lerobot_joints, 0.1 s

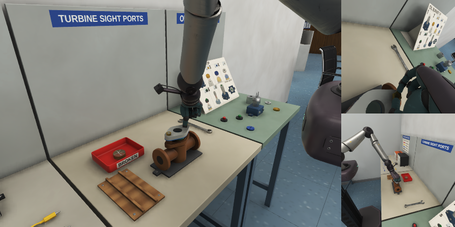R joints -35 65 -38 105 -19 8 98, 536 -55 136, 1 1 -100, 50 -86 0, 5, tips 20 32 107, 19 59 108, 7 45 63, -10 43 56, -22 41 51. Torso joints 920. Base. Camera 121 543 505, 58 -71 -40, -78 -63 -1
{"j1.pos": -35.4, "j2.pos": 64.9, "j3.pos": -37.7, "j4.pos": 105.2, "j5.pos": -18.6, "j6.pos": 7.5, "j7.pos": 98.0, "grip.pos": 6, "thumb_x.pos": 19.7, "thumb_y.pos": 31.9, "thumb_z.pos": 106.7, "index_x.pos": 19.0, "index_y.pos": 59.2, "index_z.pos": 108.4, "middle_x.pos": 6.6, "middle_y.pos": 45.3, "middle_z.pos": 62.6, "ring_x.pos": -9.9, "ring_y.pos": 43.1, "ring_z.pos": 56.2, "little_x.pos": -21.9, "little_y.pos": 41.5, "little_z.pos": 50.7, "t1.pos": 920.4, "forward.pos": 0.0, "left.pos": 0.0, "turn_left.pos": 0.0}

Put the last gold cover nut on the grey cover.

{"j1.pos": -32.0, "j2.pos": 67.1, "j3.pos": -34.5, "j4.pos": 91.1, "j5.pos": -5.5, "j6.pos": 39.2, "j7.pos": 113.4, "grip.pos": 0, "thumb_x.pos": 19.6, "thumb_y.pos": 42.3, "thumb_z.pos": 101.5, "index_x.pos": 20.5, "index_y.pos": 48.3, "index_z.pos": 102.4, "middle_x.pos": 6.6, "middle_y.pos": 45.3, "middle_z.pos": 62.5, "ring_x.pos": -10.1, "ring_y.pos": 42.9, "ring_z.pos": 56.1, "little_x.pos": -21.3, "little_y.pos": 41.0, "little_z.pos": 51.0, "t1.pos": 919.8, "forward.pos": 0.1, "left.pos": -0.1, "turn_left.pos": 0.0}
